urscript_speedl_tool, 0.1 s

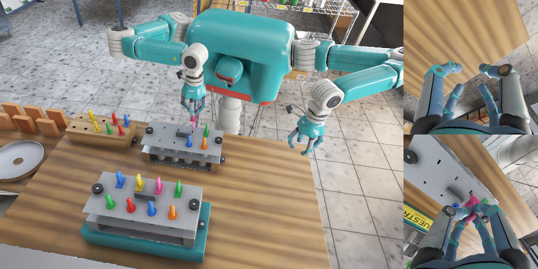R -1 603 728, 0 100 0, 99 0 -15, 1, tips 0 -7 121, 12 0 123, 0 8 121, -12 0 123. L 373 627 595, 0 100 0, 4 0 100, 43, tips 0 28 123, 28 0 123, 0 -28 123, -29 0 123. Camera 810, 4 70 71, 100 -5 0

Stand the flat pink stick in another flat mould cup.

speedl(in_tool([0.009, -0.006, 0.029, 0.12, 0.01, 0.00]), a=5) # right
rq_move(255) # right
set_thumb([0.000, 0.000, 0.000]) # right
set_index([0.000, 0.000, 0.000]) # right
set_middle([0.000, 0.000, 0.000]) # right
set_ring([0.000, 0.000, 0.000]) # right
speedl(in_tool([0.000, 0.000, 0.000, 0.00, 0.00, 0.00]), a=5) # left
rq_move(167) # left
set_thumb([0.000, 0.000, 0.000]) # left
set_index([0.000, 0.000, 0.000]) # left
set_middle([0.000, 0.000, 0.000]) # left
set_ring([0.000, 0.000, 0.000]) # left
